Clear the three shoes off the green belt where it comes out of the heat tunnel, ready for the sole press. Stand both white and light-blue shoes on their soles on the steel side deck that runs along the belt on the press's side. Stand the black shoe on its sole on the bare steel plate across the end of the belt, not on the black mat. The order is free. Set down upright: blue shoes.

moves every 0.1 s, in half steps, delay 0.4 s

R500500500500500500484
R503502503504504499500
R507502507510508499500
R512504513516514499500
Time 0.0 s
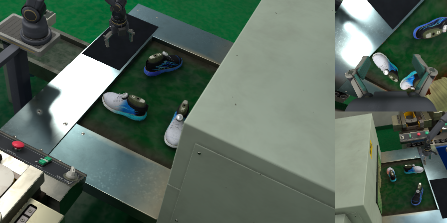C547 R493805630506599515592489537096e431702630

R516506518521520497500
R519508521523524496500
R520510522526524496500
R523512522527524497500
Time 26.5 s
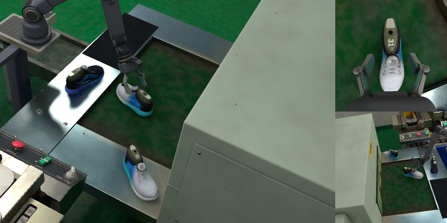C547 R517843599543579456428500430080e466728631

hold
R500500500500500500460
R500500500500500500460
R500500500500500500460
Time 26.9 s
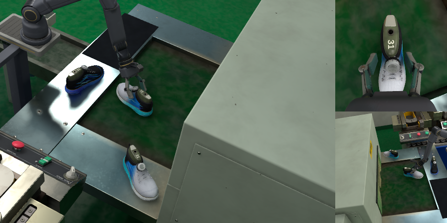C547 R518847598543579456429501430066e468732626

R500500500500500500460
R504500504500500500460
R504500504500500500490
R503500503501498499490
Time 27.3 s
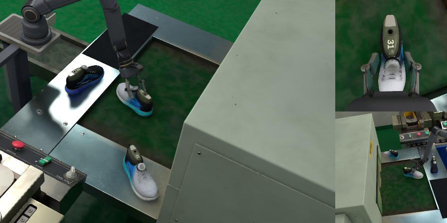C547 R518847598543579456429501430056e468732626

R503494503501498499490
R503486503e492488491
R499472501e484478488
R496462504e476470497
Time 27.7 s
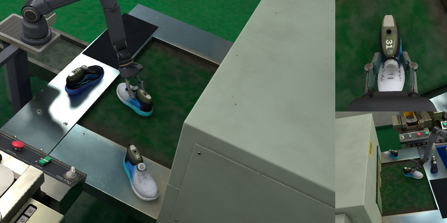C547 R518847597542579456428500431049e468732626

R493454507
R494456508
R496474504
R499490501
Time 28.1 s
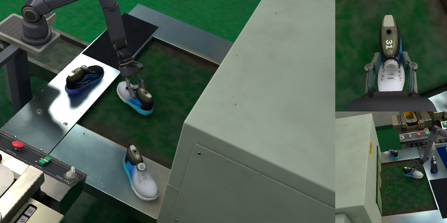C547 R518844598543579457429501430049e466729624

hold
hold
R497484484501500501500
R491468463503498506500
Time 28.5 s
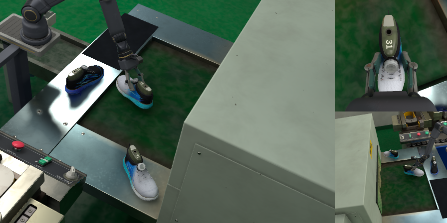C547 R516836599543579457429501430049e462723627

R486462440504496507500
R483462424503496506500
R476464411504496504500
R472468407504494504500
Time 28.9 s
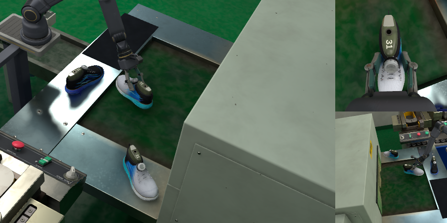C547 R516834597542580457429500430049e461722626

R470474404504494504500
R467476403503494503500
R464482406503494503500
R461486409503494503500
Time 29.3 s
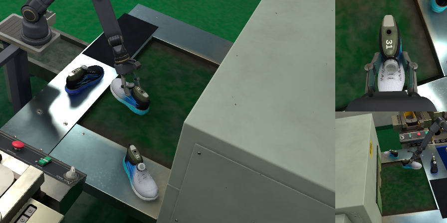C547 R511827579540584462432500427049e454717621

R457490407501496501500
R455494406500494500500
R454500410500492500500
R451506413500492500500
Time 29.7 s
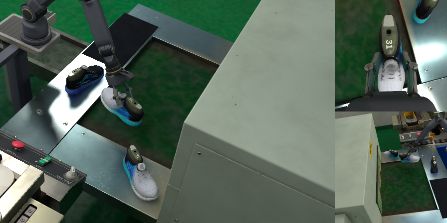C547 R503823558539586467436500423049e448715611

R449514414499492499500e453524424
R449518414497490494500e445530421
R451524415496488493500e442540421
R455532420495488491500
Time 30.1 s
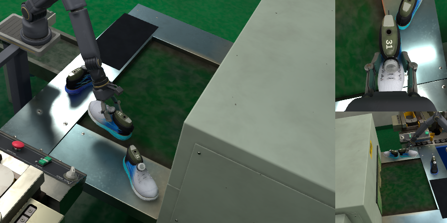C547 R493823538541587471440501420049e441717597

R463538429493488490500
R470540443493488490500
R481540464495490491500
R491536481497492494500
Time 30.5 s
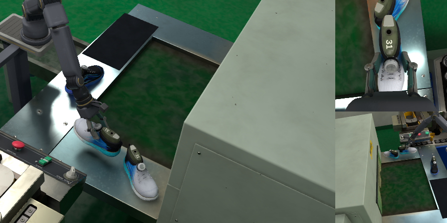C547 R482828519546584473448501415049e430725580

R499528493499496496500
R501522501501498499523
R501512501
R500508503501500501500
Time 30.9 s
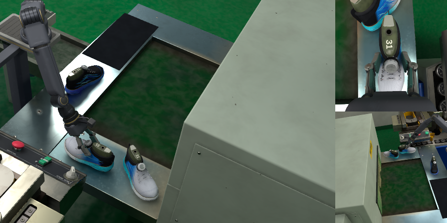C547 R476838507555579473455501411049e417737566

hold
hold
R500502503500500500500
hold
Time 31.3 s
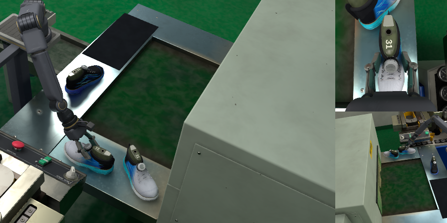C547 R476841507556579474456501410051e415741563

hold
hold
hold
R494478503500500500512
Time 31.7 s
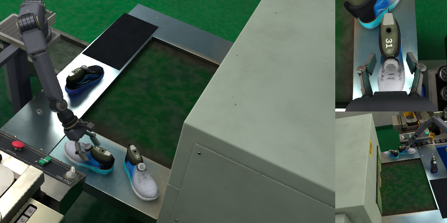C547 R476842507556579474456501410072e415742563

R488452505
R481432512
R476420519e502430547
R472414523e501428555
R472414525
R472424525
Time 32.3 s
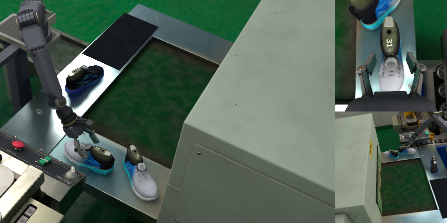C547 R475837508556579474456501410072e414738565

R476438524
R482456519
R487470512e507478529
R493484507e510488518
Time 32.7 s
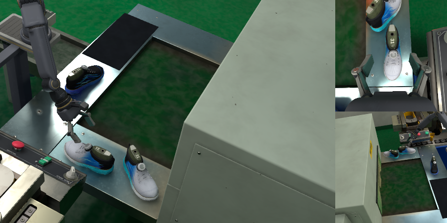C547 R469818513556579474456501410084e413722577

hold
R500500500
hold
hold
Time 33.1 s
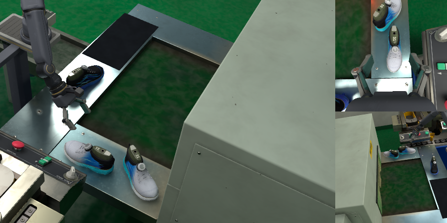C547 R465807517556579474456501410084e413714585

hold
hold
hold
hold
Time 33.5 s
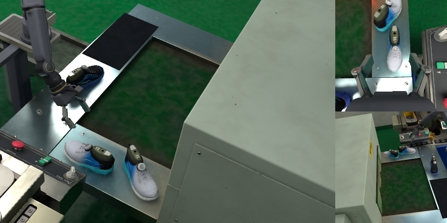C547 R464807517556579474456501410084e413714586

hold
hold
hold
hold
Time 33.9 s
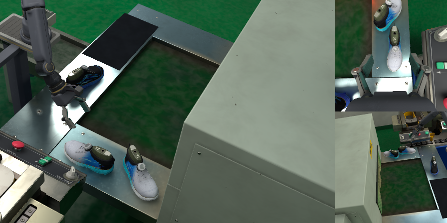C547 R464807517556579474456501410084e413714586

done
